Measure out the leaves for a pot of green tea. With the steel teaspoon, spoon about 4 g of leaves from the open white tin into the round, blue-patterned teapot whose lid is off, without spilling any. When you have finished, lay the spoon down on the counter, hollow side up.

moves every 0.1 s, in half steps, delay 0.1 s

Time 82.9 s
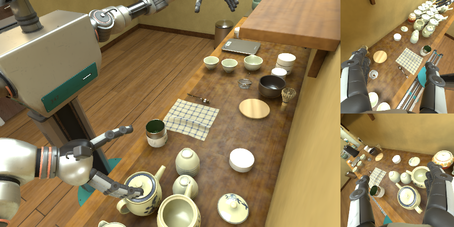C543 R469603323582548531513538408126t500425645i523574647m500574647r477574647e364634293 L540576481509563423401499487126t500576645i523426647m500426647r477426647e476587559

hold
Li500498499r500498499
Li500490495r500490495
Li500486493r500486493
Li500480489r500480489
Li500485491r500485491
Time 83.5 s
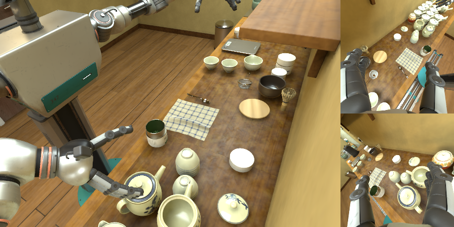C543 R469603323582548531513538408126t500425645i523574647m500574647r477574647e364634293 L540576481509563423401499487126t500576645i523411640m500426647r477411640e476587559

Li500487491r500487491
Li500492493r500492493
hold
Lt500499500m500501500
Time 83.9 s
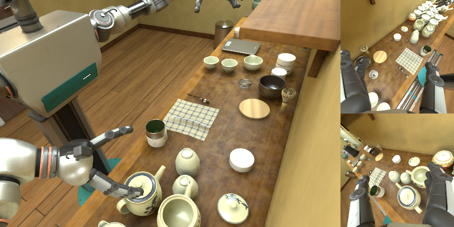C543 R469603323582548531513538408126t500425645i523574647m500574647r477574647e364634293 L540576481509563423401499487126t500576645i523399630m500426647r477399630e476587559

R498504508498498499500t500506500i500494500m500494500r500494500 L495512497502498501500t500494500m500506500
R497512523496496498500t500511500i500489500m500489500r500489500 L487528496507492504500t500488500m500512500
R495520538495492497500t500507502i500497501m500497501r500497501 L478546495511488505500t500489500m500511500
R492524547493490496500t500499499i500501499m500501499r500501499 L471558495513484506500t500490500m500511500
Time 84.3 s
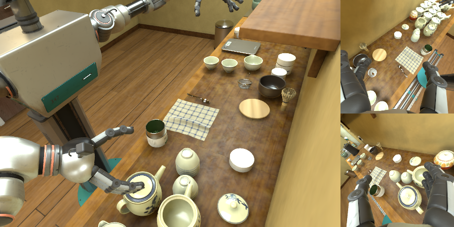C543 R469605327581548533516536408115t500433646i523566647m500566647r477566647e363635294 L538582480511567427402497482111t500566645i523398629m500437647r477398629e470582563

R490528555493488496500t500501499i500497499m500497499r500497499 L467568495514482507500t500493500m500511500
R490532564491488496500i500497499m500497499r500497499 L463578493516478508500t500494500m500511500
R490538569489486495500t500503500i500497500m500497500r500497500 L462586490517476506500t500494499m500511499
R489540575489484495500t500508502i500496501m500496501r500496501 L462588490517476506500t500493499m500511497
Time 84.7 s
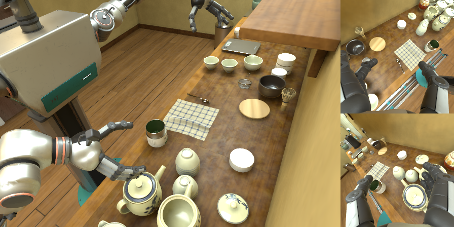C543 R466612341580548537526528408112t500434645i523564647m500564647r477564647e362640297 L530598478518576438406495466090t500558646i523398629m500450647r477398629e458570568

R489540580489484495500t500518503i500490502m500490502r500490502 L462588490515478505500t500492499m500512492
R488542581487484494500t500501500i500499500m500499500r500499500e505532525 L466586492513478504500t500492500m500513486
R488542581487482494500t500505500i500497500m500497500r500497500 L468586493513478504500t500491499m500512487
R487542583490482493500t500492498i500505499m500505499r500505499 L472584493513480502500t500491496m500511492
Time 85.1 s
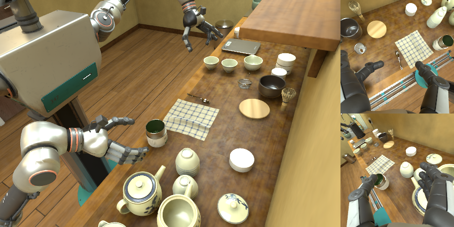C543 R464621359577548542538518409100t500441647i523559648m500559648r477559648e363646302 L523618476525583450413496450064t500549645i523398629m500467634r477398629e454564568

R486542580490484493500t500494498 L472588493511482501500t500490492m500510497
R488542577490484493500 L472594493511480501500t500491489m500511499
R490538573490484493500 L474596494511480501500t500489487m500505500
R490536569490486493500 L477596493511482501500t500490491m500505500
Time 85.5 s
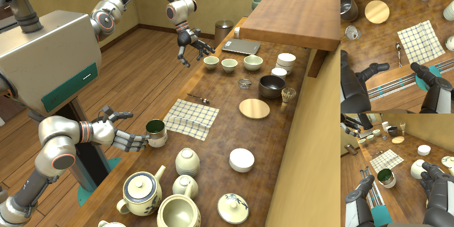C543 R461630376575546548550509414109t500436645i523563647m500563647r477563647e365652308 L517638475531587461422500438039t500536634i523398629m500479631r477398629e459563566

R492532561492488494500 L479590494509482500500t500491495
R491528554494488495500 L479584496509484500500t500493499
R491522545496490496500e501520525 L482568495507486499500t500494500
R494518535496492496500 L487552496505488498500t500493501
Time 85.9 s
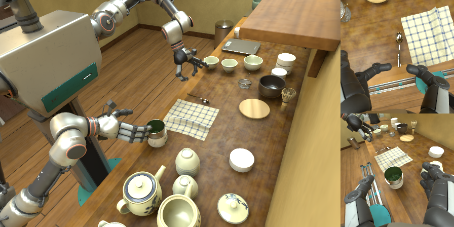C543 R460636388573546551557502418109t500436645i523563647m500563647r477563647e365657313 L513656474535588470429504429028t500526629i523398629m500481631r477398629e466574565

R496512521 L490534497t500495500
L496514500502498501500t500496500
R499500502500500500500 Lt500499499i500500501m500503499r500500501
Lt500497498i500503503m500508497r500503503
